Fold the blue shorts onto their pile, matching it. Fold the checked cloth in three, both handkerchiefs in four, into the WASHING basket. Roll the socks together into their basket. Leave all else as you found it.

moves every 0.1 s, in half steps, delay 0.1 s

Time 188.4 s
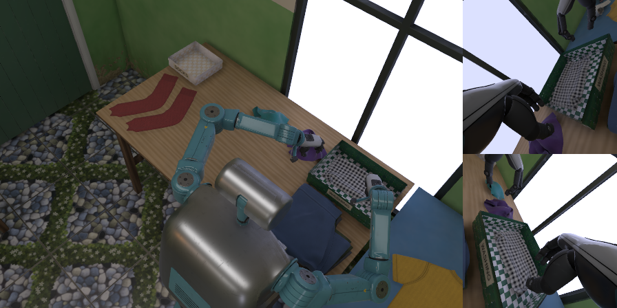C555 R633841455514598515521482596039t515520624i521574626m504574625e612834364 L584841501514598515405518473039t515480624i521426625m504426625e482798510

B502559500
B502563500
R500500500500502500500 B501564501
B501562501
B502559501
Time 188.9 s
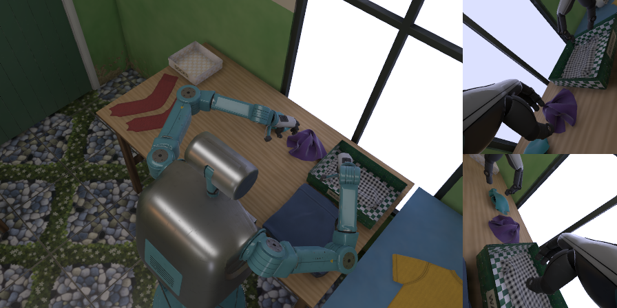C555 R612841477514598515522482596039t515520624i521574626m504574625e593834385 L563841524514598515406518472039t515480624i521426625m504426625e462798530

B502554501
B501547500
B501538500
B501529500
B501518500
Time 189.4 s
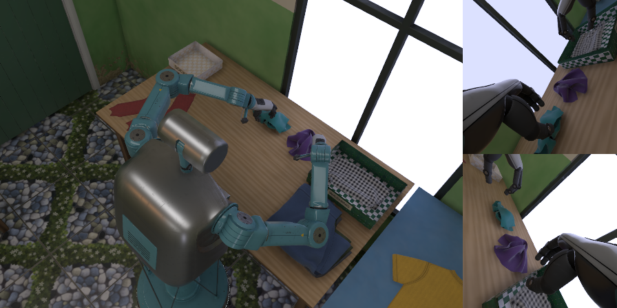C555 R592841498514598515522482596039t515520624i521574626m504574625e573834406 L542841544514598515406518472039t515480624i521426625m504426625e442798551

hold
hold
hold
hold
hold
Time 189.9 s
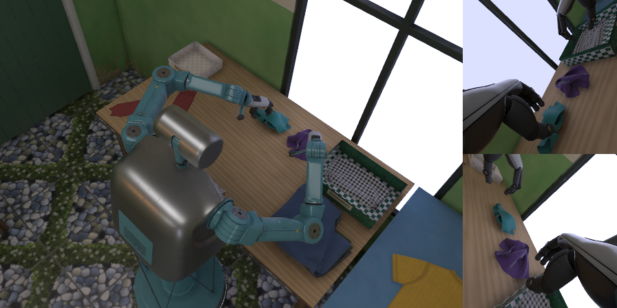C555 R589841501514598515522482596039t515520624i521574626m504574625e571834409 L540841547514598515406518472039t515480624i521426625m504426625e439798554

hold
hold
R491506513503498501500i500499500 L490500507
R479514527 L479502516497500499500
R468520541505496502500t501504500i500497500m500499500 L467504524496500500500
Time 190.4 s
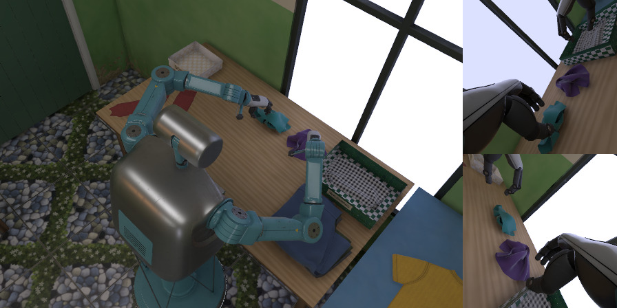C555 R587843504514598516521481596039t515520624i521574626m504574625e570835411 L538841549514598514406518472039t515480624i521426625m504426625e437798555

R461524553506494504500t501502500i500498500m500498500 L461504529496502500500
R459530559509494505500t501504500i500497500m500499500 L457504531495502498500
R458532561509494505500t501508499i500494499m500497500 L454504534495500498500
R461532560509492505500t499500500i500499500m501500500 L453504533493500499500
R465530558511492504500t500504499i500496499m500498499 L455504532493502499500
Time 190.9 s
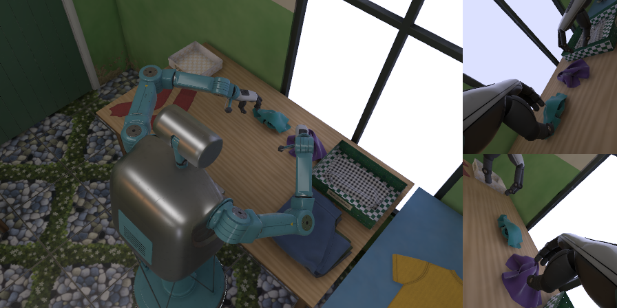C555 R576850520508597524516475595029t516527624i521568625m504572625e564840420 L526842557516598509406518472039t515480624i521426625m504426625e423800557

R470532554511492504500t499498500i500501500m500498500 L458506528495502498500
R472532550511494504500t500502500i500498500m500499500 L462506527496500500500e458496500
R477530546508496503500t500506499i500496499m500498500 L464506523496500500500
R481530544507496501500t501510498i499493499m500497500 L466506522
R483530543506498499500t500497501i500503501m500499501 L465510520
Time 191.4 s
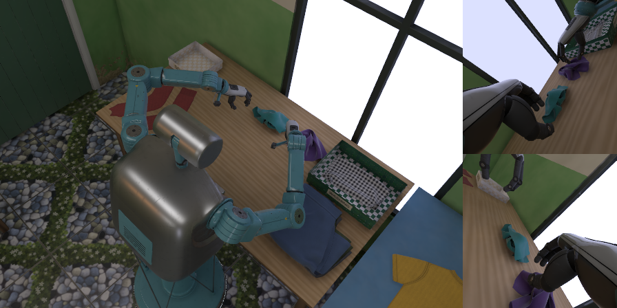C555 R569858533504595532512468594021t515531623i521564624m504569625e558843427 L516844564517598505406518472039t515480624i521426625m504426625e412800557

R484530542506498499500i500505501 L467508520
R489528543506498499500m500501500 L468508517
R491528542506498499500 L470508516
R492528539506498499500 L470510516
R494528536506498499500 L474510514
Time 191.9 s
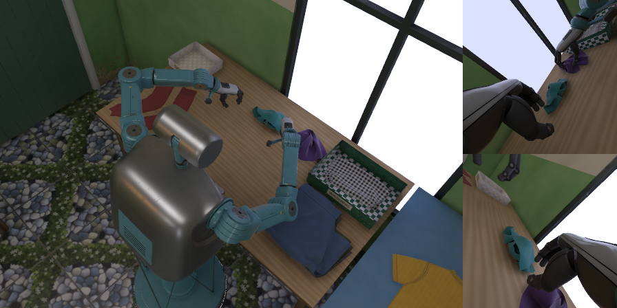C555 R566865544504593536510464593030t515525625i521569625m504569625e553844434 L508846568517598505406518472039t515480624i521426625m504426625e406801556

R497526532 L476510511
R502522528505500497500 L478508510
R504516522 L484508508
R505514515504500500500 L489506505
hold
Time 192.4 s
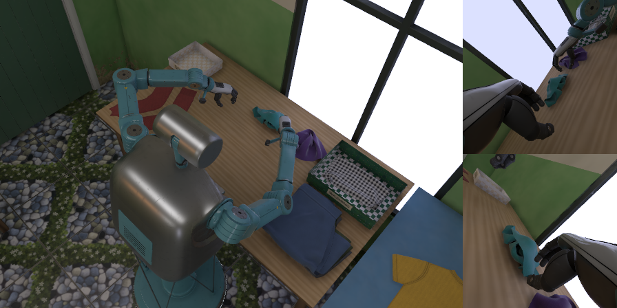C555 R566872552504591540509459591030t515525625i521569625m504570625e549843440 L503848571517598505406518472039t515480624i521426625m504426625e400802554

R501504502500500500500
L499500498
hold
hold
R498502501500502500500
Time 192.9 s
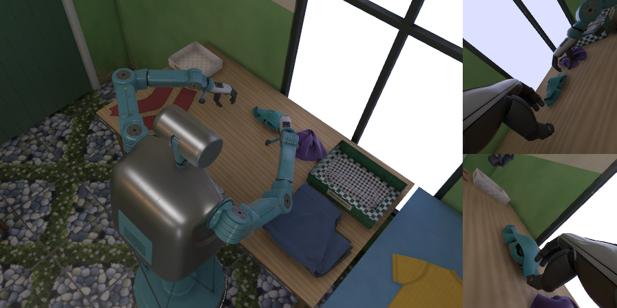C555 R566872552504591540509459591030t515525625i521569625m504570625e548842440 L502849571517598505406517472039t515480624i521426625m504426625e399802554

R498504501500504500500
R497508503500506500500
R496510506500508500500
R496512506500512500500
R498514505500512500500
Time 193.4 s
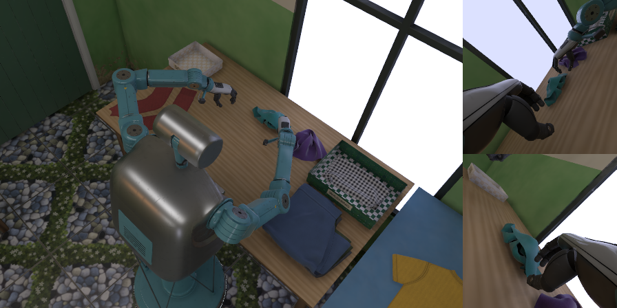C555 R566874553507591540515459590030t515525625i521569625m504570625e546844441 L502849571517598505406517472039t515480624i521426625m504426625e399802554

R498514505500512500500
R498514505500510500500
R500514504
R502512504
R502510504
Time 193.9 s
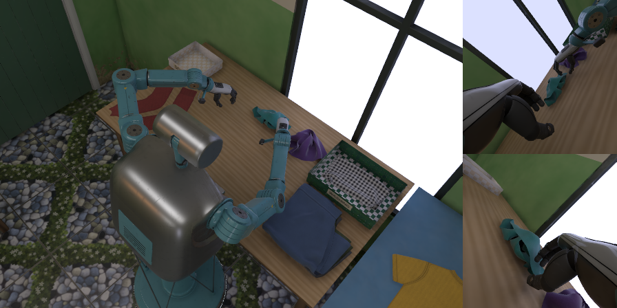C555 R566878554509591540521459589030t515525625i521569625m504570625e543845443 L502849571517598505406517472039t515480624i521426625m504426625e399802554

R502506504
hold
R501502502500502500500
R500502500t500499500
hold
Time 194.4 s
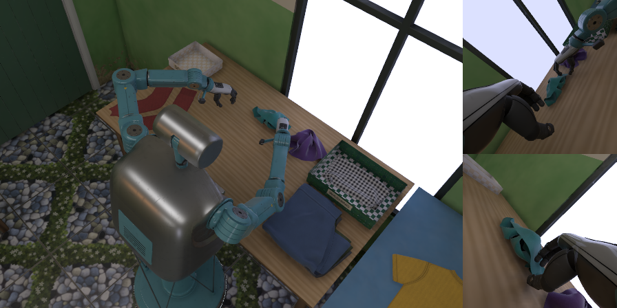C555 R566879555509591539522459589030t515525624i521569625m504570625e542845443 L502849571517598505406517472039t515480624i521426625m504426625e399802554

Rt500501500i500498500m500498500
R501502502t500504499m500499500
Rt501509498i500496499m500498499
R500500504t501515496i500492498m500497499
Rt502519494i499488496m500494498
hold
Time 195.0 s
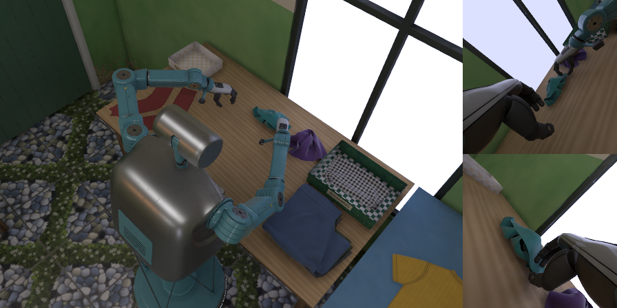C555 R566879555509591539522460589014t516536622i521563624m504567624e542845444 L502849571517598505406517472039t515480624i521426625m504426625e399802554

Rt501508498i500495499
Rt500504500i500497500m500497500
R501500502t500502500
Rt500505499i500495499m500497500
Rt500503499i500496499m500497500
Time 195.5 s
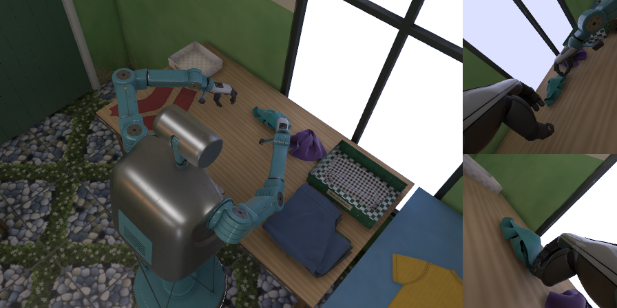C555 R566879555509591539522459589000t517545620i520557623m504561623e542844444 L502849571517598505406517472039t515480624i521426625m504426625e399802554

Rt500500501i500498500m500499501
Rt500501500i500497500m500499500
R501500502m500499500
Rt501508497i500493498m500496499
R501498502
R500498500t501509497i499493497m500497499
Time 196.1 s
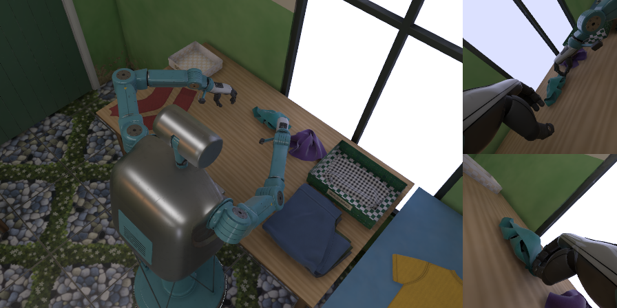C555 R566879556509591539522459589000t516547620i521556624m504556623e542844445 L502849571517598505406517472039t515480624i521426625m504426625e399802554

Rt501509497i499492497m500498500
R500498500
Ri500491497m500498500
R500496500t502509496i500490496m500497499
hold
Rt502509496i499490496
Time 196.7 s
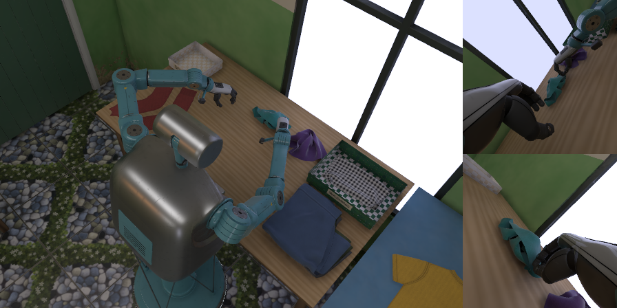C555 R566878556509591539522459589000t515548620i521556624m504554623e542844445 L502849571517598505406517472039t515480624i521426625m504426625e399802554

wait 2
R500496500
R500490500
R499484498498500501500
R498480496
R499476494496500500500
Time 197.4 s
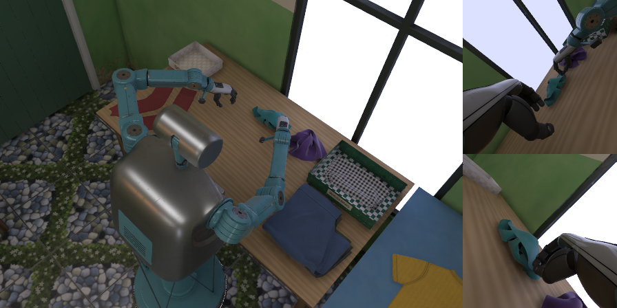C555 R566875555509592539522460589000t515548620i521556624m504554623e543844444 L502849571517598505406517472039t515480624i521426625m504426625e399802554

R498474492
R498474490496500502500
R497474488496498502500t500494504i500499501m500499502
R496470486496498500500
R493468481494498501500t500496503i500498501
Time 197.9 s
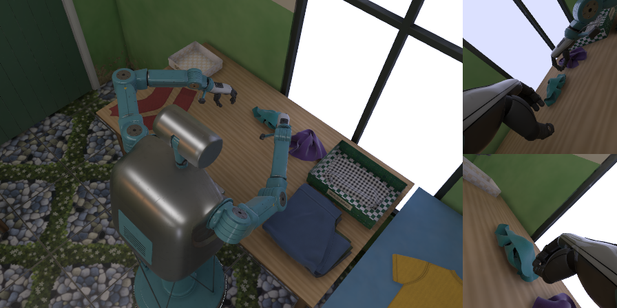C555 R565869553509593536522463590000t515547621i521556624m504553623e545843443 L502849571517598505406517472039t515480624i521426625m504426625e399802554

R493466475495498503500i500496500m500497501
R491468471495498503500i500495500
R493480481t501506498i500496498m500499499
R497492493t502515494i499491496m501496497
Rt502515495
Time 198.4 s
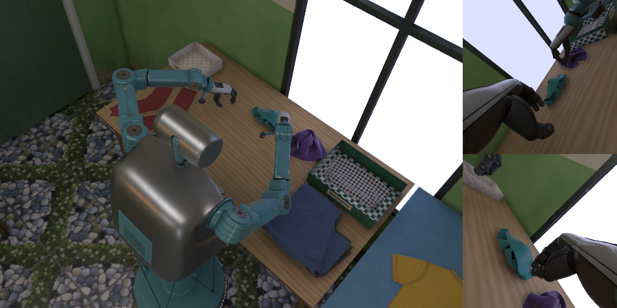C555 R563861547507594532521467592000t515543624i521553625m504551625e548843440 L502849571517598505406517472039t515480624i521426625m504426625e399802554

Rt501505499i500497499m500499500
Rt501502499i500498499
R498500505502502499500t500499500i500499500m500501501
R494500511502506499500t500496500i500501500m500503500
R491504515504510498500t500492500i500505500m500507500
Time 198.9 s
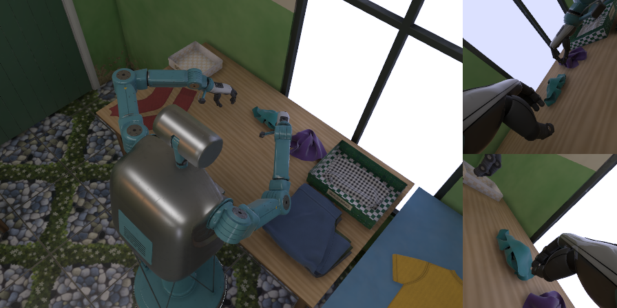C555 R563861548508594533522466591000t515543624i521554626m504552625e547844441 L502849571517598505406517472039t515480624i521426625m504426625e399802554

R492506517505512497500t500495500i500502500m500504500
R490510518505514497500t500492500i500506500m500507500
R490510518505514497500t500496500i500503500m500503500
R490512518505514497500t500494500i500506500m500506500
R492512517505516497500t501497500i500503500m500503500e484502512
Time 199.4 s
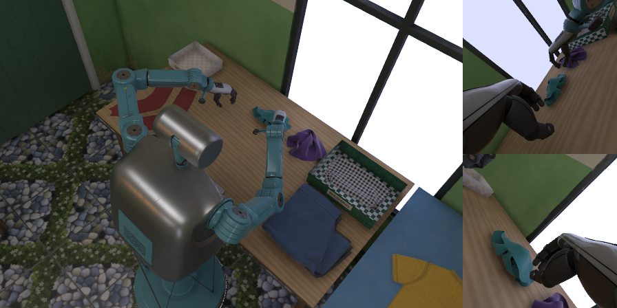C555 R561863552513593536532462587010t515534624i521559625m504559625e542845443 L502849571517598505406517472039t515480624i521426625m504426625e399802554

R492514517505516497500t501494500i500506500m500506500e487500510
R496516515505514497500t500497500i500503500m500503500e486500509
R497518512505514497500t500494500i500506500m500506500e485502507
R498518510505514497500t500497500i500503500m500503500e485502507
R499518507505514497500t500494500i500505500m500505500e487502506
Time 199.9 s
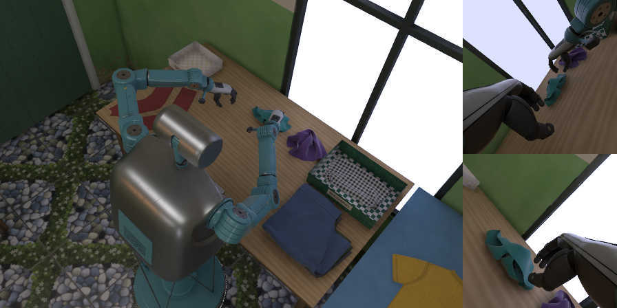C555 R560868556521590538543457579025t515527624i521567625m504567625e537846447 L502849571517598505406517472039t515480624i521426625m504426625e399802554

R499520507505510497500e491500504
R501526506e501498502
R502528504500502500500t500499500e507494501
R503524503e510492502
R504514505e506490504
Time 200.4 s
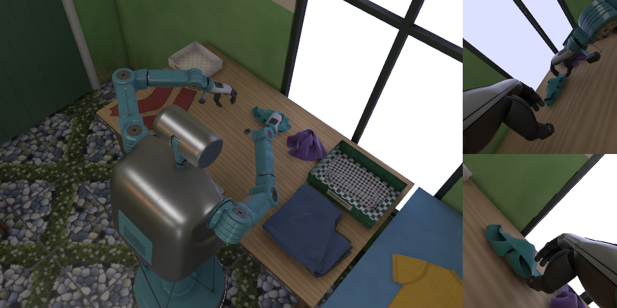C555 R560874558524589539547455576032t515523624i521570625m504570625e537845447 L502849571517598505406517472039t515480624i521426625m504426625e399802554

R506508508t501505500i500497500m500499500e505488506
R507504510t500502500m500498500e504486509
R508500512t500503500m500499500e505482511
R508498512t500509498i499494498m500496499e503480512
R506500513t500501500i500499500m500499500e501480513
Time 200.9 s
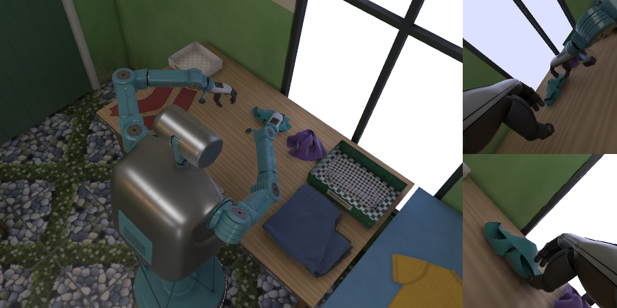C555 R562875561524589539547455576025t515528624i521566625m504568625e538841450 L502848571517598505406517472039t515480624i521426625m504426625e399802554

R508502512t501507499i500495499m500497500e500480513
R508500512t501511497i500492498m500496499e500482513
R506500508t501514496i499490497m500495498e501486511
R503500505t500508498i499494499m500496499
Rt500500501i500500501
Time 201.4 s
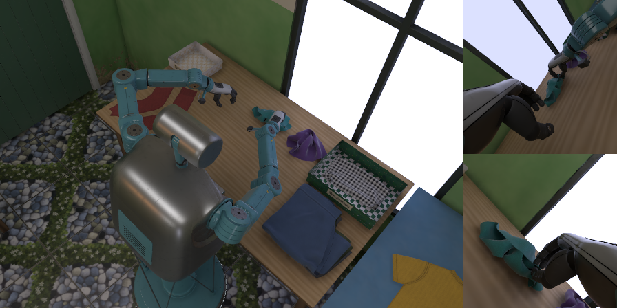C555 R564875563524589539547455576003t516541620i520557623m504563623e538837453 L502849571517598505406517472039t515480624i521426625m504426625e399802554

Rt500495502m500500501
Rt500494502i501502501
Rt499495502i500502501m500500501
Rt499496502m500500501
Rt499494502i500505501m500501501
Rt500493501i500507501m500504501
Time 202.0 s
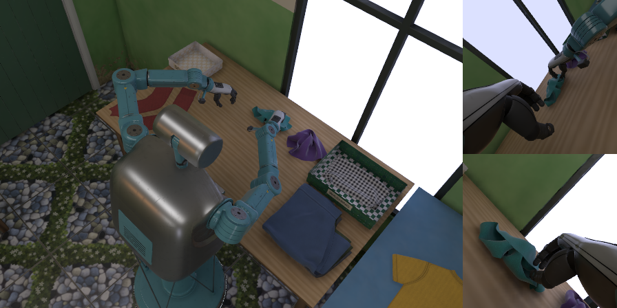C555 R564875563524589539547455576012t515534624i521559624m504562625e538836453 L502849571517598505406517472039t515480624i521426625m504426625e399802554

Rm500504500
hold
hold
Rt500499500
R502500499498500501500
R503504503490500507500e500474515
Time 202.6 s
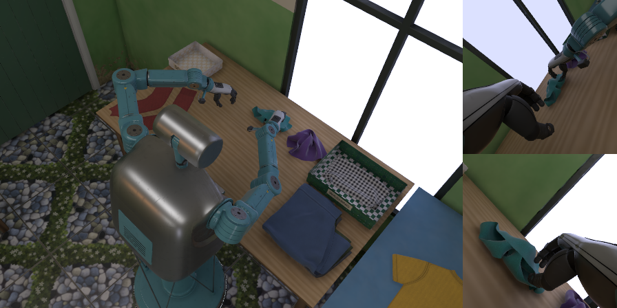C555 R564875563523589538547455576024t515528624i521566625m504566625e538836453 L502849571517598505406517472039t515480624i521426625m504426625e399802554

R504506505481500511500
R507504506477500513500e485440540
R504506505476500515500e467432548
R505502502480500514500
R500500500t500502500i500499500m500499500
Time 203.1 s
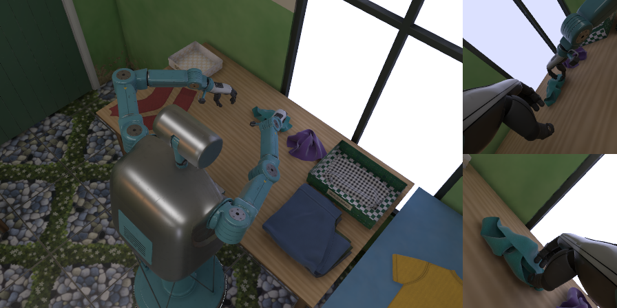C555 R565877564514597522550474582024t515527624i521566625m504566625e531821464 L502849571517598505406517472039t515480624i521426625m504426625e399802554

R502498499t500504499i500498499
R504500498t501509498i500494499m500498500
R499500498t501515496i500491498m500496499
R497504497501500497500t502518494i500488497m500494498
R498504496t501515495i500490497m500494498e523510487
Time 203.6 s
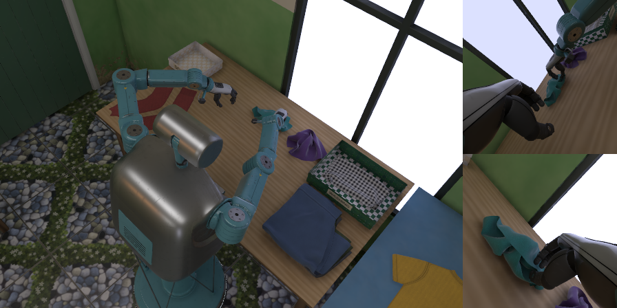C555 R565877563512597520551477583008t516538622i521559624m504563625e532822463 L502849571517598505406517472039t515480624i521426625m504426625e399802554

R498502496502500499500i500493497m500495498e520502491
R498500496t501509497i499493497e518502492
R497502497502500499500m500497500e514504491
Ri499491498m500497500e512504492
R499500498502500499500t501509496i500491497
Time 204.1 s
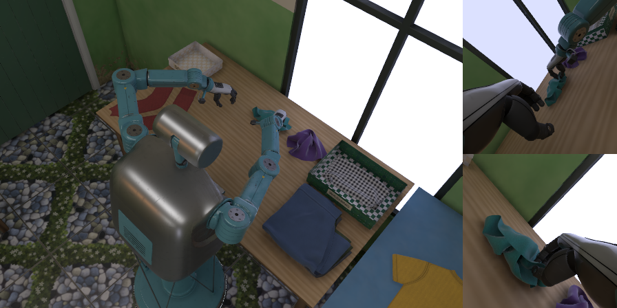C555 R564878562513597521550475583000t516543621i520558624m504559624e536823461 L502849571517598505406517472039t515480624i521426625m504426625e399802554

R498500496502500499500t501510496i500490497m500496499
R498500496504500498500t501511496i500490496
R498500496504500498500
R499500498504500498500t501512496i499489496m500496499
R499500498504500498500
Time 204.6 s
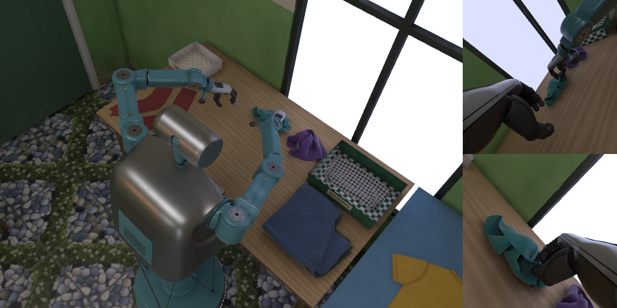C555 R564878562515596524550472582000t517543621i521557624m504558624e540825458 L502849571517598505406517472039t515480624i521426625m504426625e399802554

hold
Rt501513495i499488496m501496498
hold
Ri499487495
Rm500495498
Ri500487495
R500498500
R500494500
